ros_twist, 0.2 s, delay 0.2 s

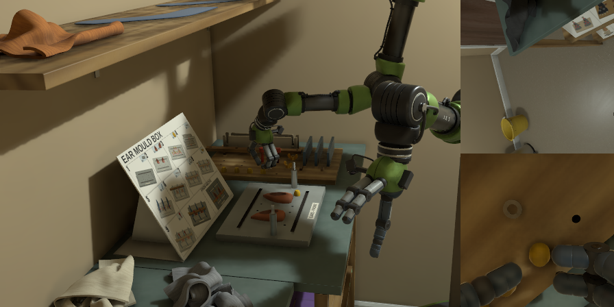R 505 -394 39, 0 0 -100, -28 96 0, 22, tips 0 -20 129, 12 19 131, -12 19 130. L 683 497 234, 66 30 -69, -63 -29 -72, 126, tips 0 75 145, 12 -74 147, -12 -74 147. Base. Camera 1176 1286 690, -30 -90 -31, -94 33 -5

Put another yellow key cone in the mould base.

right_twist: {linear: {x: 0.004, y: -0.004, z: -0.022}, angular: {x: 0.00, y: 0.00, z: 0.00}}
right_gripper: {position: 0.022}
right_thumb: {thumb_x: 0.000, thumb_y: 0.000, thumb_z: 0.000}
right_index: {index_x: 0.000, index_y: 0.000, index_z: 0.000}
right_middle: {middle_x: 0.000, middle_y: 0.000, middle_z: 0.000}
left_twist: {linear: {x: 0.000, y: 0.000, z: 0.000}, angular: {x: 0.00, y: 0.00, z: 0.00}}
left_gripper: {position: 0.126}
left_thumb: {thumb_x: 0.000, thumb_y: 0.000, thumb_z: 0.000}
left_index: {index_x: 0.000, index_y: 0.000, index_z: 0.000}
left_middle: {middle_x: 0.000, middle_y: 0.000, middle_z: 0.000}
cmd_vel: {linear: {x: 0.000, y: 0.000}, angular: {z: 0.00}}
